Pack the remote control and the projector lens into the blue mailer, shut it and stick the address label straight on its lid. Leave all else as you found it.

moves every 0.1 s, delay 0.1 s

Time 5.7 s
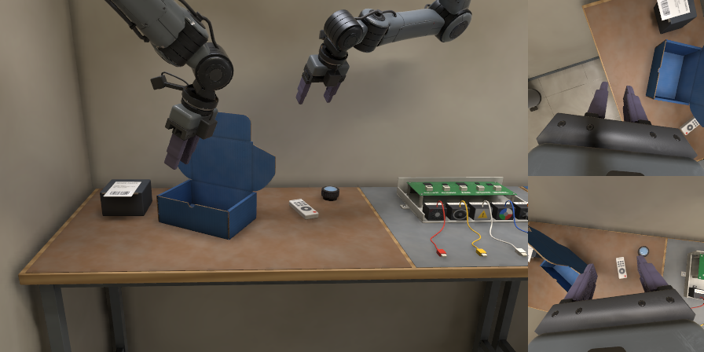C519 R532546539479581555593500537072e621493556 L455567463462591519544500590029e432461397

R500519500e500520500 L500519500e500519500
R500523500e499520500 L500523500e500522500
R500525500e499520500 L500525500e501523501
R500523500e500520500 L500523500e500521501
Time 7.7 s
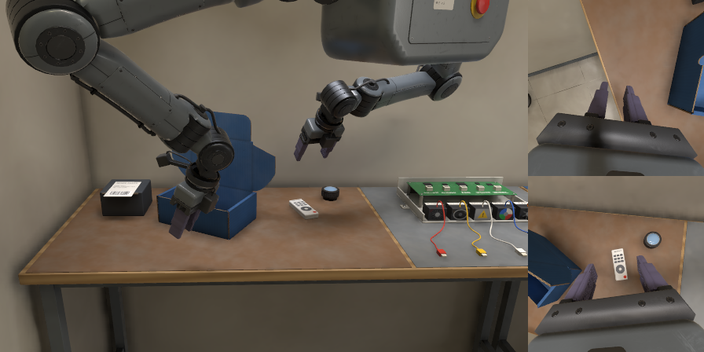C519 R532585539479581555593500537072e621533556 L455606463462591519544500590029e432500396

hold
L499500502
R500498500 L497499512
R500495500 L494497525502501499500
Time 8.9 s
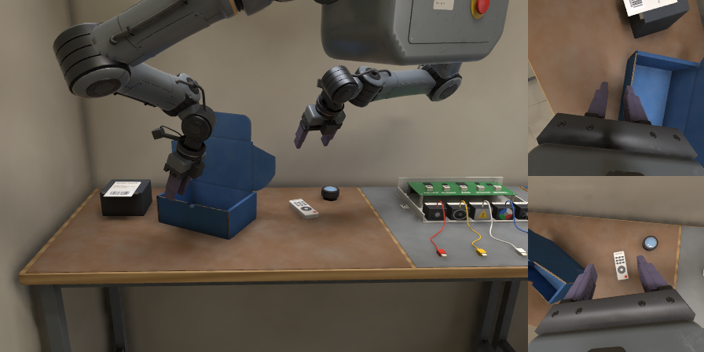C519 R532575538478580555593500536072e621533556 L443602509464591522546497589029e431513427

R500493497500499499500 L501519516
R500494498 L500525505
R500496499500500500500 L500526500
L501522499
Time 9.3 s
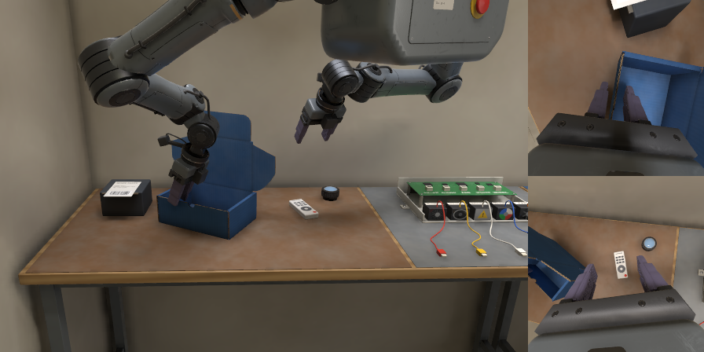C519 R532572537479581555593500536072e621534555 L443611515462591518544500590029e436519438

L500513500
hold
hold
L500500499
hold
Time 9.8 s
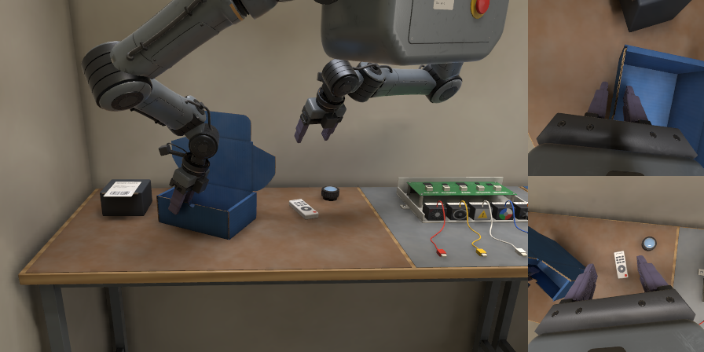C519 R532572537479581555593500536072e621534554 L443616515462591519544500590029e437521438

hold
L500500500500500500477
hold
hold
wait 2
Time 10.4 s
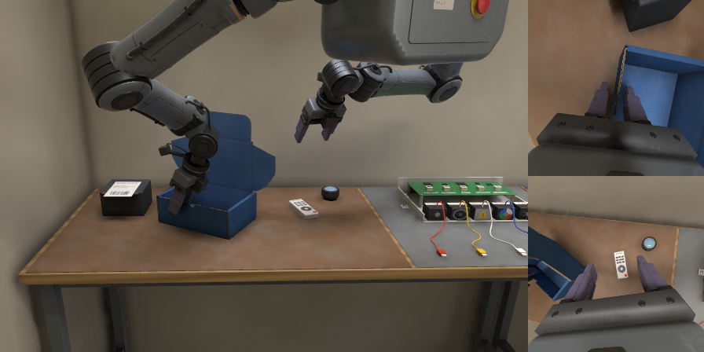C519 R532572537479581555593500536072e621534554 L443616515462591519544500590028e437521438

hold
hold
hold
L500500503500504500497
L499500509500511500500
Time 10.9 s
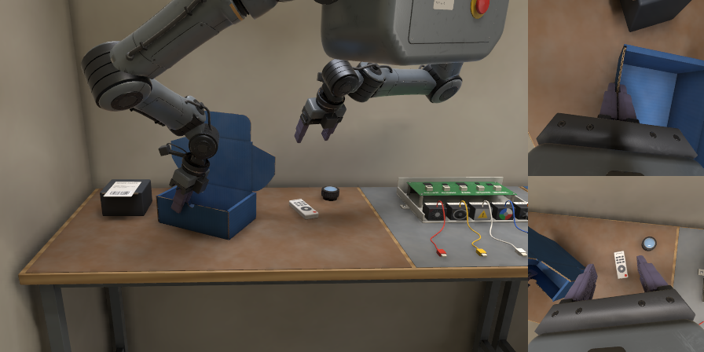C519 R532572537479581555593500536072e621534554 L443616515462591519544500590006e437521438

L497501517500518500500
L496501523500525500500
L498501526500529500506
L500500526501530499500
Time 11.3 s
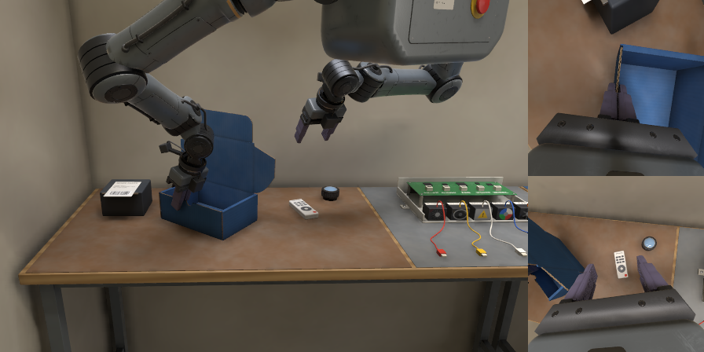C519 R532572537479581555593500536072e621534554 L442616521468591527566501575006e435517439

L503500525501530499500
L505500526500530500500
L508500527500529500500
L510500526501529500500
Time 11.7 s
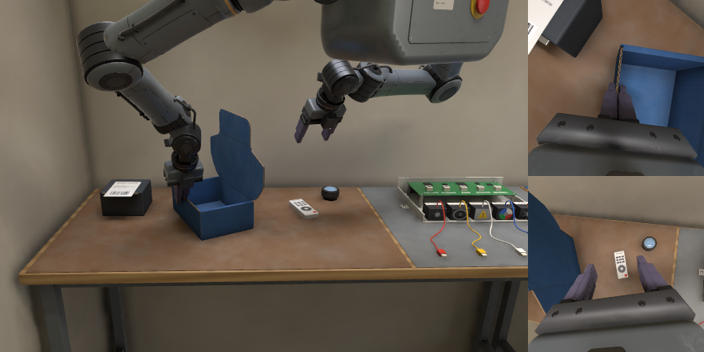C519 R532572537479581555593500536072e621534555 L442616533484591539592500539006e433513444

L511500524501530500500
L513501523500530500500
L517501522500529500500
L519501520500529500500
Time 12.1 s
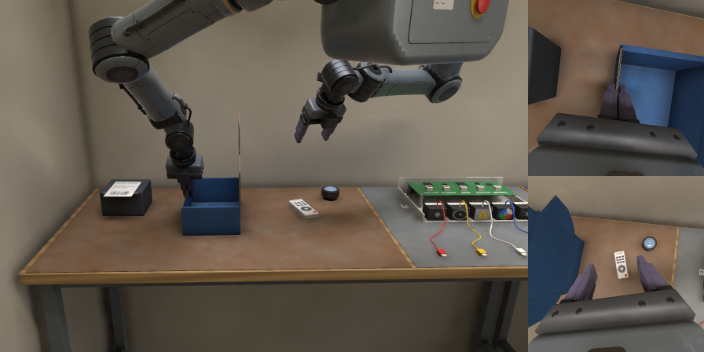C519 R532572537479581555593500536072e621534555 L447616544502591542600500495006e435511453

L521501519500529500500
L522501517500529500500
L524501515500530500500
L525501513500530500500
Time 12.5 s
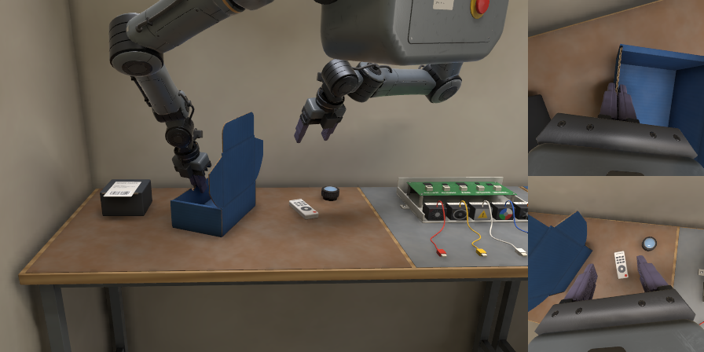C519 R532572537479581555593500536072e621534555 L455616553520591537588500453006e440509465

L526501511500529500500
L526501509500529500500
L526501506499529500500
L526501504499530500500
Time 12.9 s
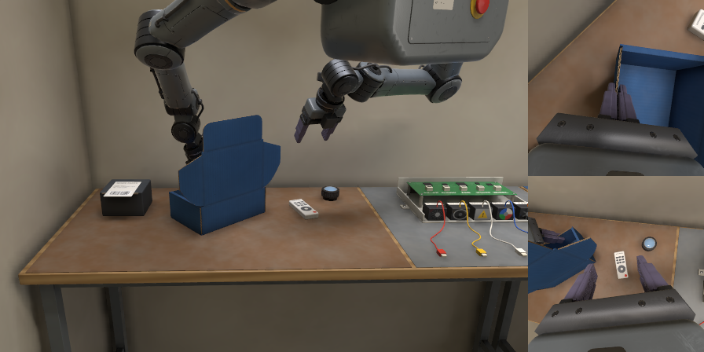C519 R532572537479581555593500536072e621534555 L465616558534590525559500419006e449507480

L523501502500527500500
L519501500500521500500
L512501499500513500500
hold
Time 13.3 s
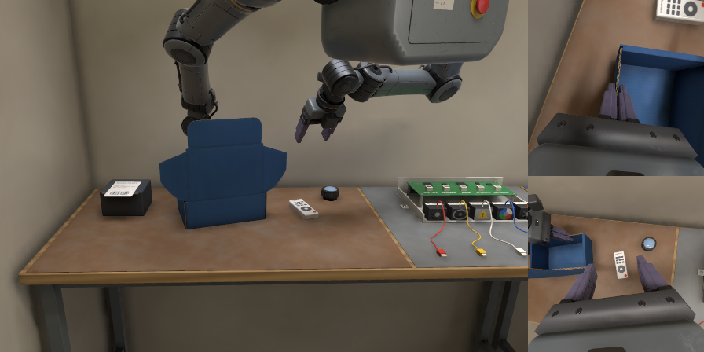C519 R532572537479581555593500536072e621534555 L475616559541591510523500403007e461506491

hold
hold
hold
R501511503
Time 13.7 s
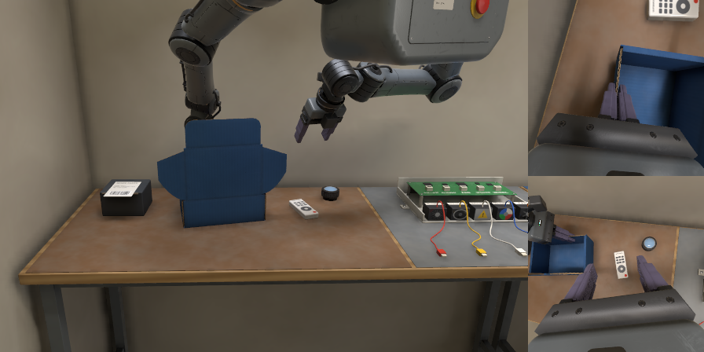C519 R532572537479581555593500536072e621534554 L476616559542590508519500402006e463506492

R501524508
R501538513499501500500
R501550517
R501557519
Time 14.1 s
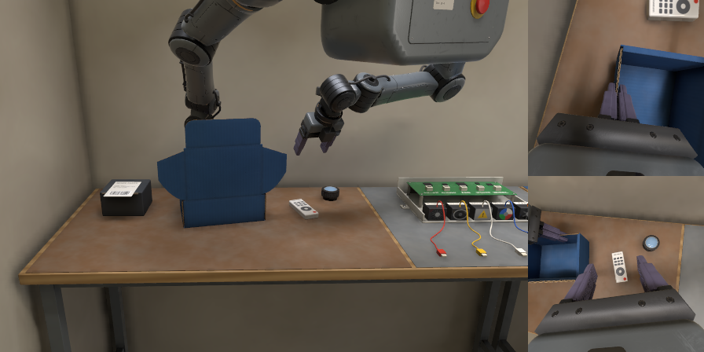C519 R532584542479581555594500535072e623534555 L476616559542590508519500402006e463506492

R498558520
R492557517500499500500
R487552513500498500500e481508496
R487539508
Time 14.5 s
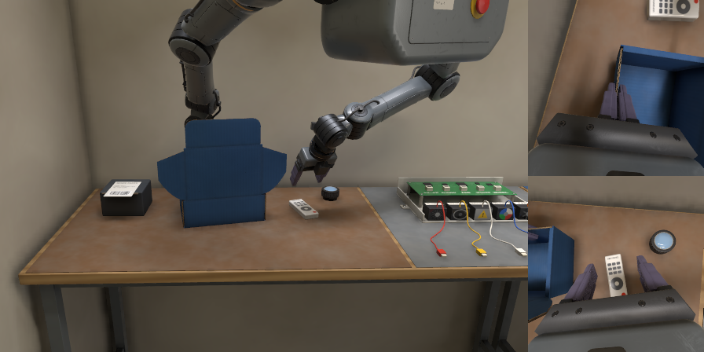C519 R530610550479581555593500536072e620533556 L476616559542590508519500402006e463506492

R492526504
R496513502
R499504500
hold
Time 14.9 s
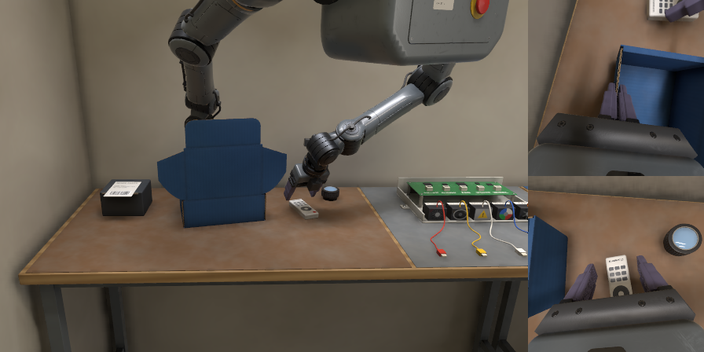C519 R527619552478581555593500537072e614536554 L476616559542591508519500402006e463506492

hold
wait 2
R499508501
R498516503
R498519504
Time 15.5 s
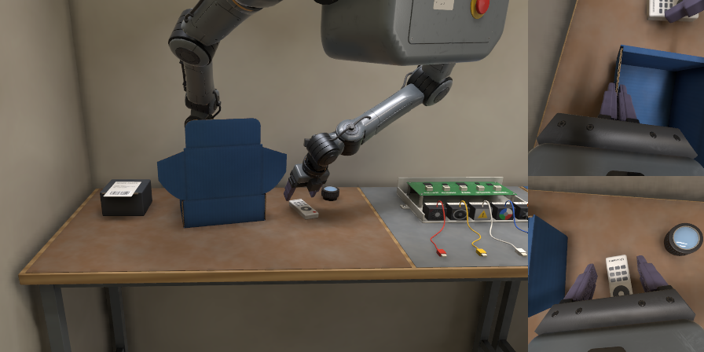C519 R527621552478581554593500537072e614536553 L476616559542590508519500402006e463506492

R498517504
R499511502
L500501499500501500500
hold
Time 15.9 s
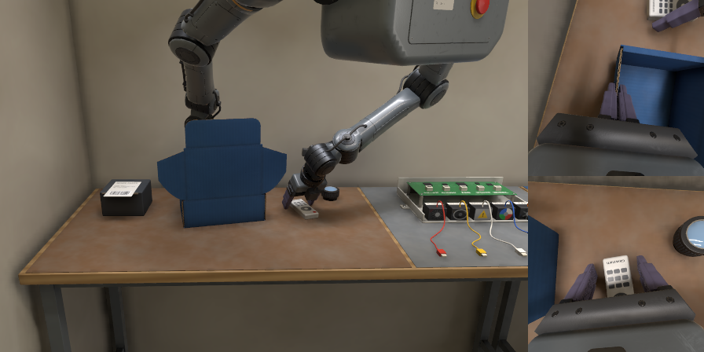C519 R526627554478581555593500537072e611538552 L476616559542591508519500402006e463506492

hold
R500501499500500500461 L500501499500500500529
hold
hold
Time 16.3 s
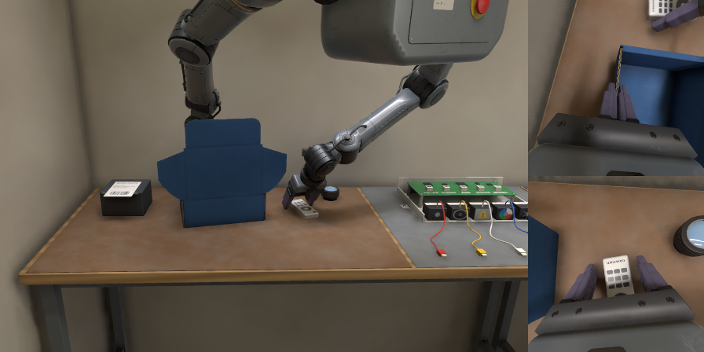C519 R526627554478581555593500537072e611538552 L476616559542591508518501402006e463506492

hold
hold
R501501500
hold
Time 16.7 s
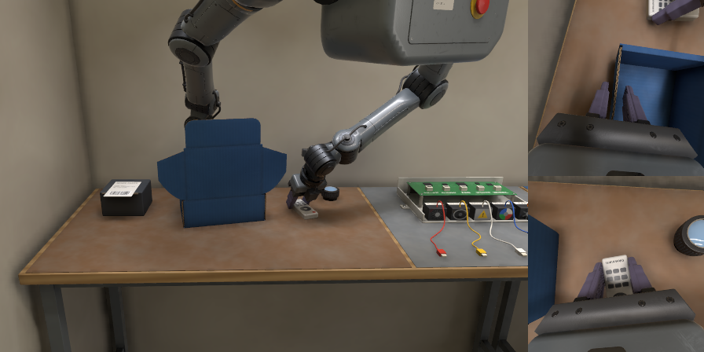C519 R526627553478581555593500537043e611538552 L476616559542591508518500402034e463506492

hold
R501495500 L500493500
R501486500500499500500 L500482500
R496474503499495500500 L498474500
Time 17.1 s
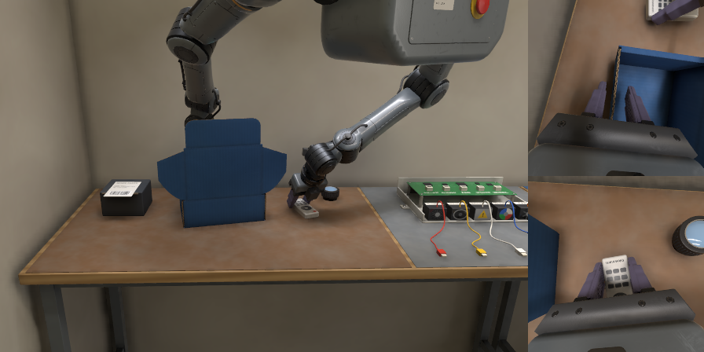C519 R526626553478581554593500537043e611538552 L477614559542591508518500402035e462505492

R490464508497487499500 L495473499
R482459512496479499500 L485477494500498499500
R472460515496472501500 L471482488500494498500
R460464513497467503500 L455486482501487497500
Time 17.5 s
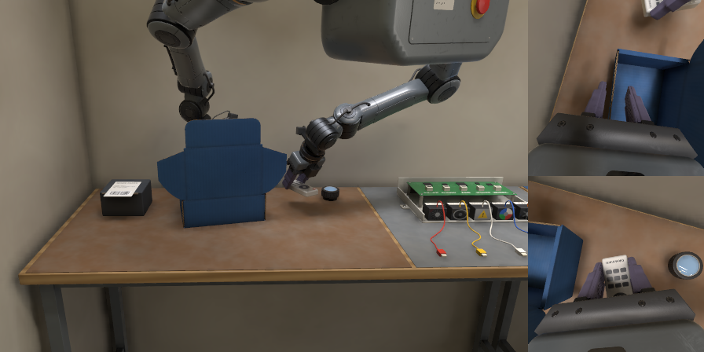C519 R520610557467583544581501558043e619535554 L472603557542590510521501402035e453497488

R453470506499464503500 L445488480503479494500
R448477495500463502500 L441489478504473492500
R446485485501462502500 L440489476503470490500
R446492479502463501500 L441489476503467489500
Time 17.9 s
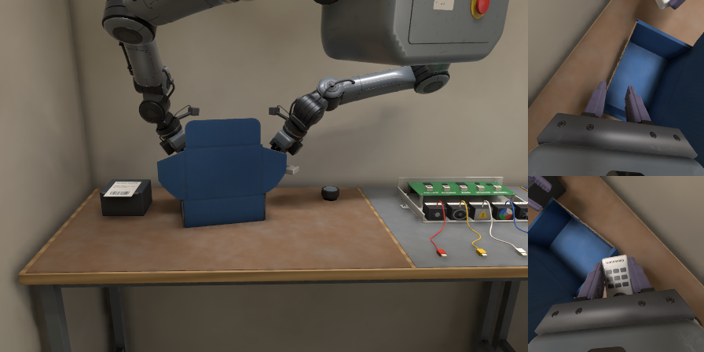C519 R499598557446582519539504592043e614529560 L448598548544585528552501415035e436495469

R446497475502464500500 L442488474503464488500
R448503472502467501500 L444486467503463489500
R453508473502473502500 L449484461503462491500
R464511478501482501500 L460484454504463492500
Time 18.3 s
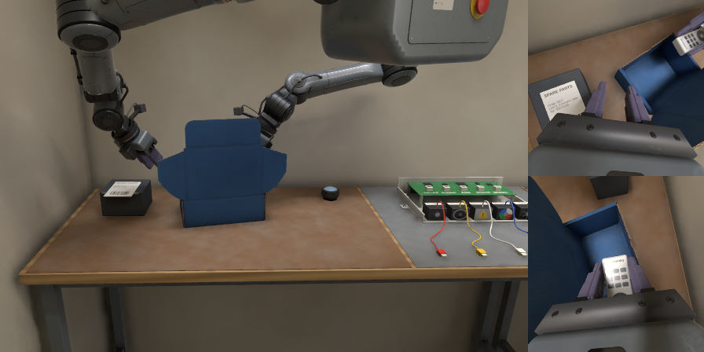C519 R476598546442581492488501599043e593525562 L423592534534577554589492454035e426497441

R476512486501491500500 L473484446505465493500
R487510493 L486483442506468494500
L497484443507473493500
R500501500 L502487451507480494500
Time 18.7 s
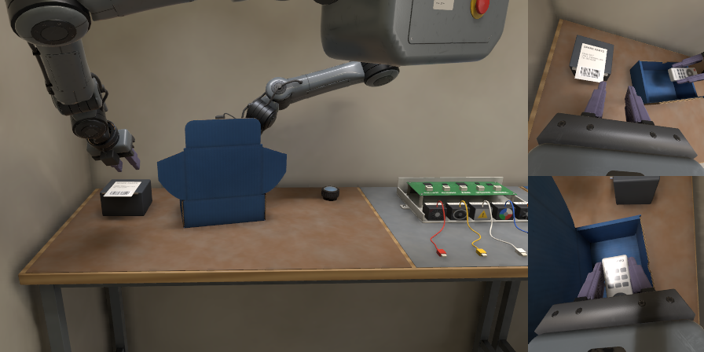C519 R467603540443581486475500597043e578524557 L414584510509570571599484502035e426492406

L504492465505488495500
L504496479503494496500
hold
L500500499501500500500
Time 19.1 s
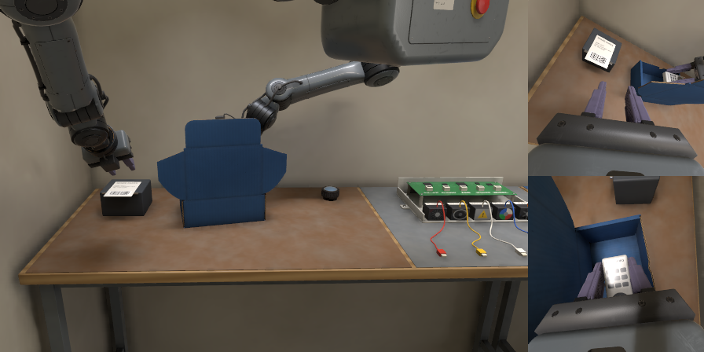C519 R467603540443581486476500597043e578525557 L415581497501565576596477518035e431485390

hold
L500500500500500500500
R500505500 L501500500500500500540
R499514499 L500500500500500500540
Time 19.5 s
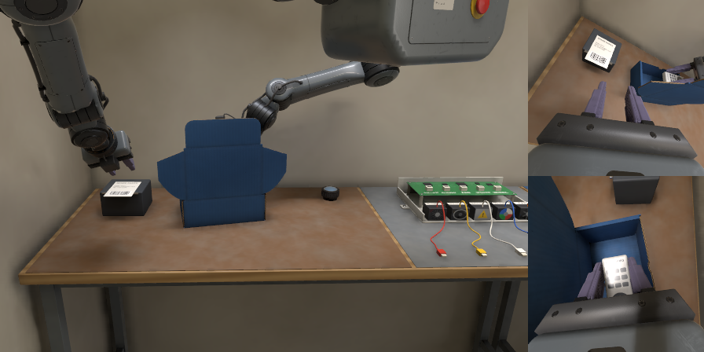C519 R467603540443581486476500597043e578525557 L415581497501564577596477518035e431485390

R499523497 L500500500500500500540
R499531495 L500500500500500500540
R499532496 L500500500500500500540
R499527497 L500500500500500500540
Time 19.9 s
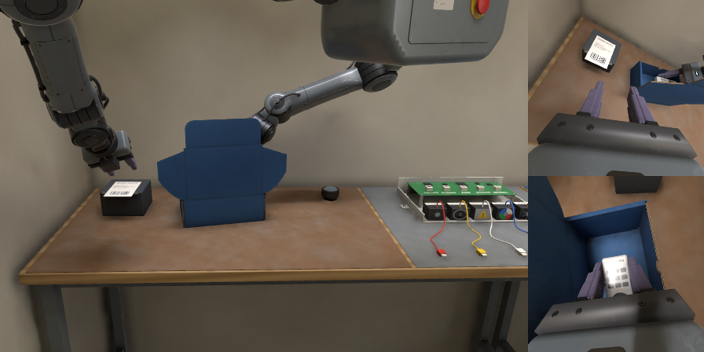C519 R466614539443581486476500597043e576528553 L415581497501564577596477518051e431485390

R500521499 L500500500500500500536
R500517499
R500515499
R500513499
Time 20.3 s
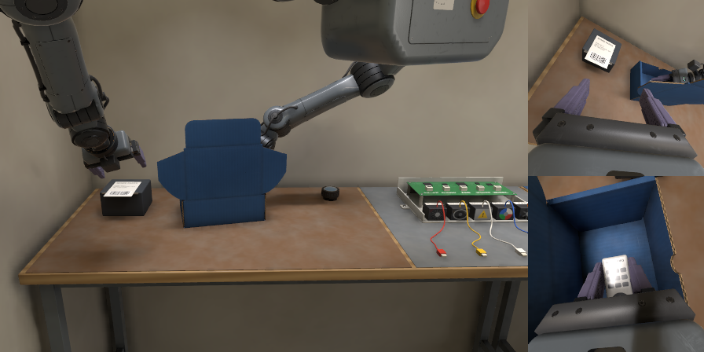C519 R466623538443581486476500597043e573531548 L415581497501564577596477518094e431485390

R500509501
hold
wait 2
R500500500500500500537
hold
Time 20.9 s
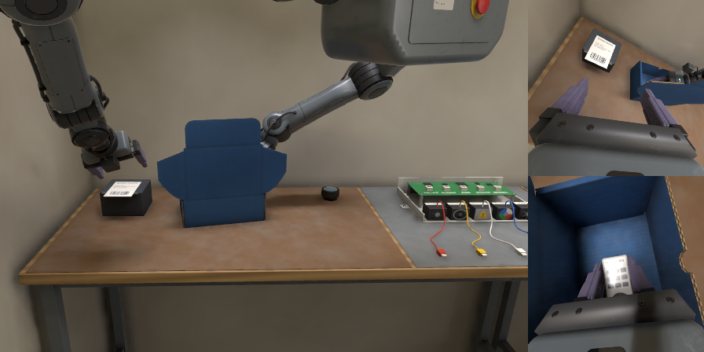C519 R466626538443581486476500597043e571532545 L415581497501564577596477518094e431485390

hold
hold
hold
hold
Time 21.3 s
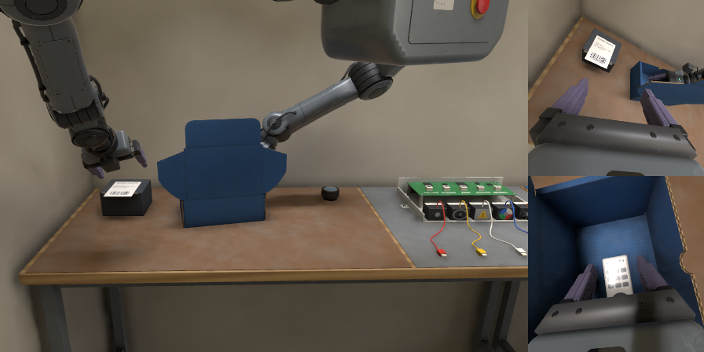C519 R466626538443581486476500597079e571532545 L415581497501564577596477518094e431485390

hold
hold
R500494500
R500484500e509499507
R501473501
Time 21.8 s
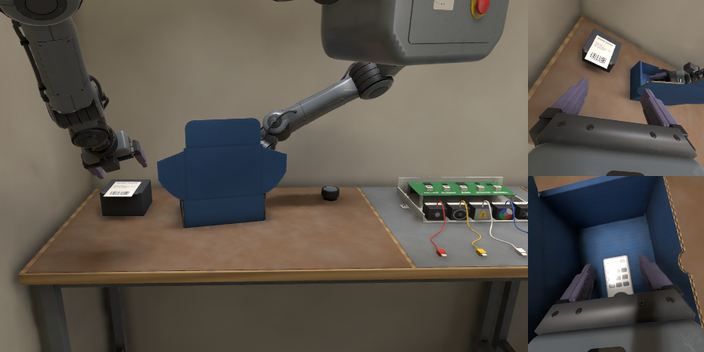C519 R466624538443581486476500597080e571531546 L415581497501564577596477518094e431485390

R504465501
R512461505499499501500
R526461511499498503500
R540465516499501504500
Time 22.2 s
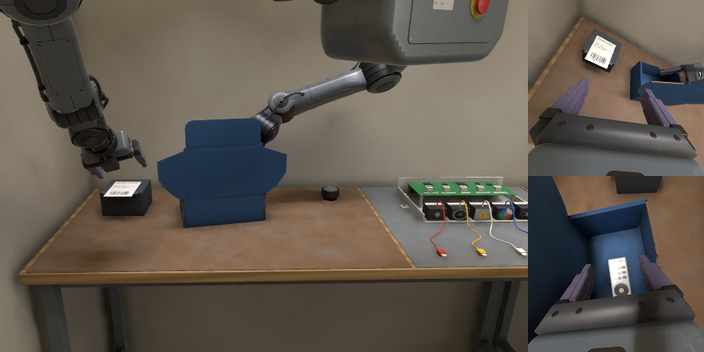C519 R470609540442580485475500597080e579529554 L415581497501564577596477518094e431485390

R549471519498508504500
R555481521498515505500
R558491521498520506500
R559500520498525505500
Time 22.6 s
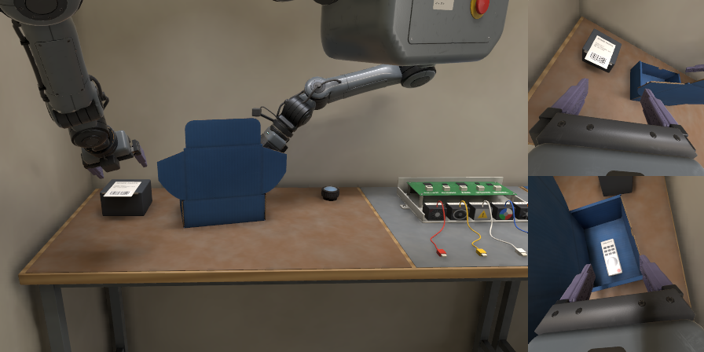C519 R492598549435576494490500600080e606526563 L415581497501564577596477518094e431485390

R560506520499529504500
R561510520500531504500
R562514520500533504500
R562516520502532504500
